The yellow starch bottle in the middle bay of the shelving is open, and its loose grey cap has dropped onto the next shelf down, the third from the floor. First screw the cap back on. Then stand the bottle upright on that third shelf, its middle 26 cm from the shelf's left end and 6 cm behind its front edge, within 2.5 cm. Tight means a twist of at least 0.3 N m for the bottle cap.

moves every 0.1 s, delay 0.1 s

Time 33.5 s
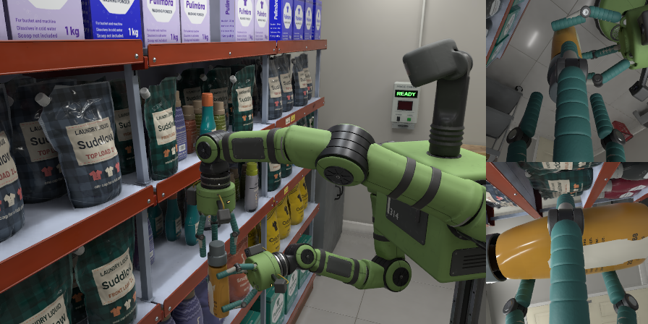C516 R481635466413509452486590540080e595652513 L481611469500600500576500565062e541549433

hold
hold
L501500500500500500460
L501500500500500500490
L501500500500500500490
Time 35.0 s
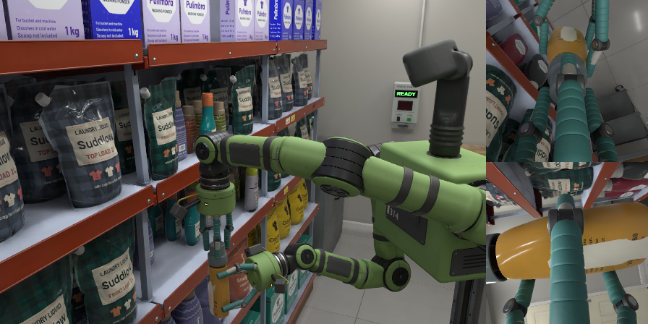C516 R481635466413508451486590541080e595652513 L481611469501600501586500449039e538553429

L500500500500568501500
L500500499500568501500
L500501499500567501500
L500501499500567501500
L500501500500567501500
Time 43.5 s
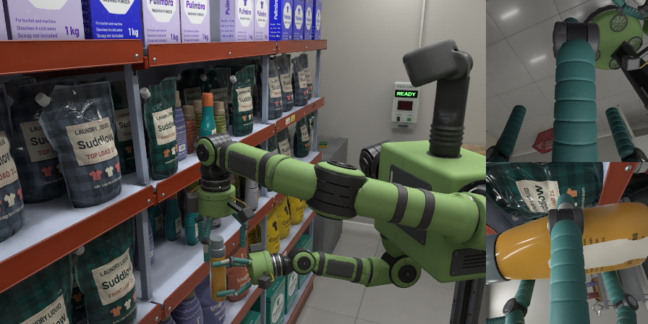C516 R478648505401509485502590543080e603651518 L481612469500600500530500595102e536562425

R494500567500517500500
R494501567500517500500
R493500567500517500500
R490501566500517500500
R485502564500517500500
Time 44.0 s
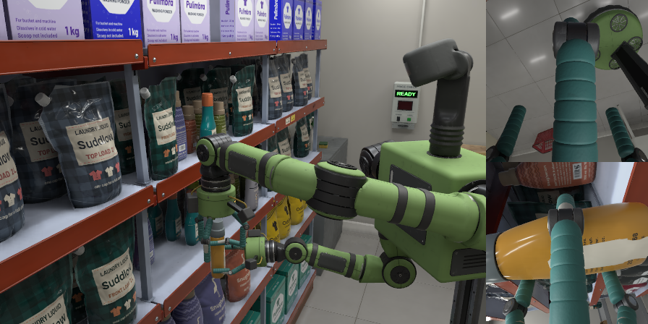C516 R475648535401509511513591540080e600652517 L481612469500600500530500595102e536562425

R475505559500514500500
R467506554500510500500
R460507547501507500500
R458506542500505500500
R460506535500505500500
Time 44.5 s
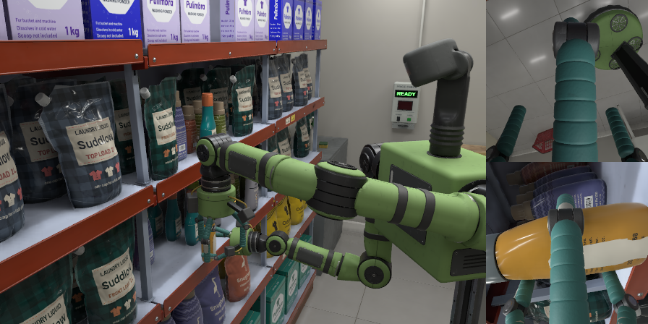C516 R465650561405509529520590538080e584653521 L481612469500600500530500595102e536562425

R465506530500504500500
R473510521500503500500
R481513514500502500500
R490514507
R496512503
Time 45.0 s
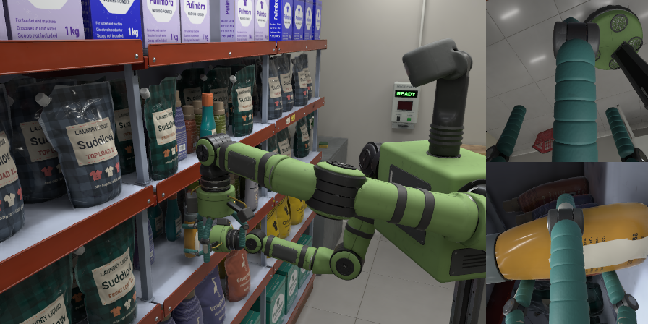C516 R450655574407509535522591536080e569651527 L481612469500600500530500595102e536562425

R499507501
hold
R500500499
hold
hold
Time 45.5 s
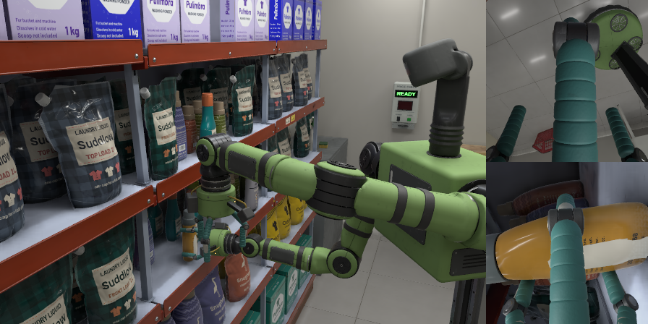C516 R449658575407509535522591536080e568651528 L481612469500600500530500595102e536562425

hold
hold
R500501500
R500503500
R500504500
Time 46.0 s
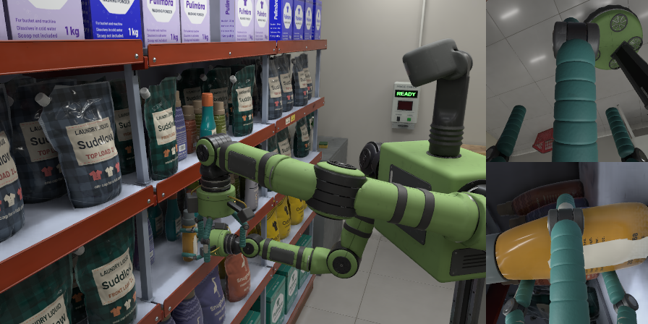C516 R449658574407509535522591536080e567651528 L481612469500600500530500595102e536562425

R500504500
R500505500
R500506500
R500500500
hold
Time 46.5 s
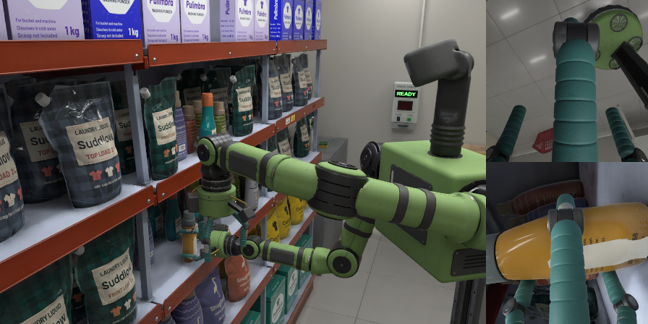C516 R449659574407508535521590537080e567651529 L482612469500600500530500595102e536562425

hold
hold
hold
hold
R500500500500500500522
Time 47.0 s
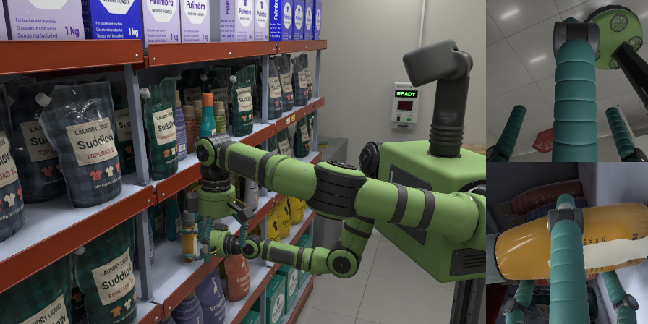C516 R449659574407508535522591536080e567651529 L481612469500600500530500595102e536562425

hold
R500500500
hold
R502500499
R509499497
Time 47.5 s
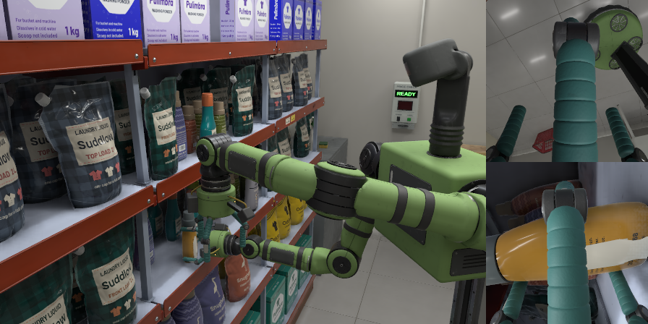C516 R449659574407509535522591536102e567651529 L481612469500600500530500595102e536562425

R519497493
R531495489
R540494486
R544494485
R543494485500500500500
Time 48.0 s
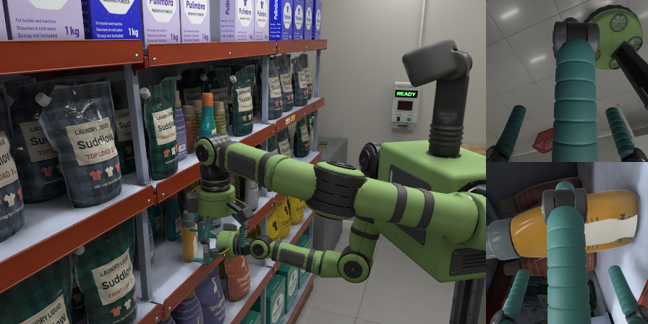C516 R458658571407509535522591536102e577653524 L481613469500600500530500595102e536562425

R537494487
R529496489
R517498494
R507499497
hold
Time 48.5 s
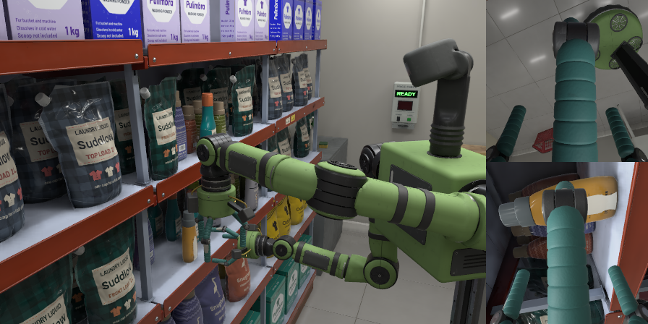C516 R474655565407509535522591536102e591653518 L481612469500600500530500595102e536562425

R499500500
hold
hold
hold
hold
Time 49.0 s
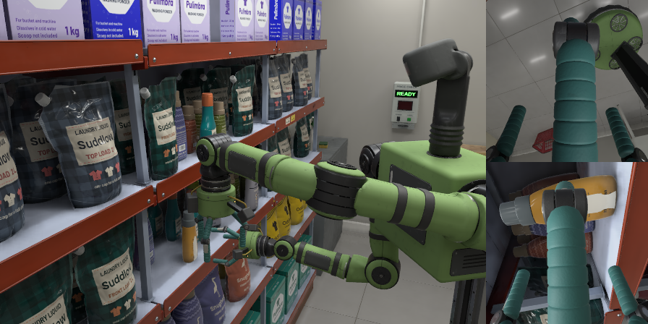C516 R474655565407509535522591536102e592653518 L481612469500600500530500595102e536562425

hold
hold
hold
hold
hold
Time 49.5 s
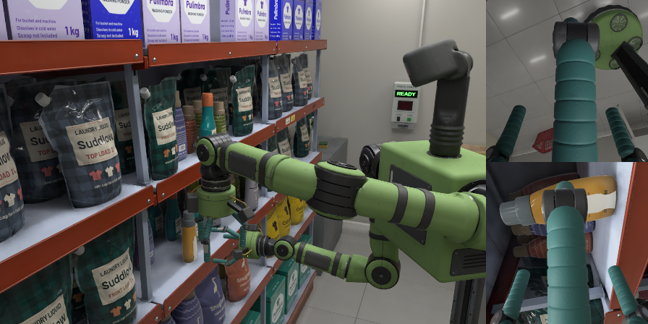C516 R474655565407509535522591536102e592653518 L481612469500600500530500595102e536562425

done
